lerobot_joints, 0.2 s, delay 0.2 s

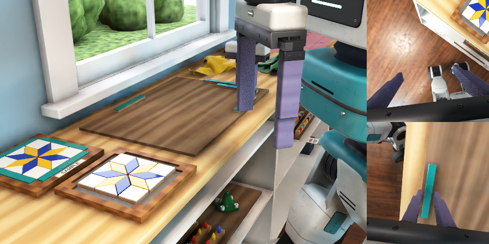R joints 83 138 -112 136 -106 68 -48, 107 -481 44, 0 0 -100, 74 -67 0, 29. L joints 102 49 -80 125 108 -101 78, 340 180 252, 0 0 -100, 0 -100 0, 128. Torso joints 336. Base. Camera 571 701 485, -20 -90 -39, -97 22 -2
{"right_j1.pos": 82.8, "right_j2.pos": 138.4, "right_j3.pos": -111.8, "right_j4.pos": 136.2, "right_j5.pos": -106.2, "right_j6.pos": 68.0, "right_j7.pos": -47.9, "right_grip.pos": 23, "left_j1.pos": 102.0, "left_j2.pos": 49.4, "left_j3.pos": -80.2, "left_j4.pos": 125.3, "left_j5.pos": 107.6, "left_j6.pos": -100.7, "left_j7.pos": 78.2, "left_grip.pos": 100, "t1.pos": 336.2, "forward.pos": 0.0, "left.pos": 0.0, "turn_left.pos": 0.0}

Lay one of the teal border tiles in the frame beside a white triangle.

{"right_j1.pos": 83.0, "right_j2.pos": 137.1, "right_j3.pos": -114.3, "right_j4.pos": 135.3, "right_j5.pos": -108.1, "right_j6.pos": 66.3, "right_j7.pos": -46.8, "right_grip.pos": 23, "left_j1.pos": 102.0, "left_j2.pos": 49.4, "left_j3.pos": -80.2, "left_j4.pos": 125.3, "left_j5.pos": 107.6, "left_j6.pos": -100.7, "left_j7.pos": 78.2, "left_grip.pos": 100, "t1.pos": 336.0, "forward.pos": 0.0, "left.pos": 0.0, "turn_left.pos": 0.0}
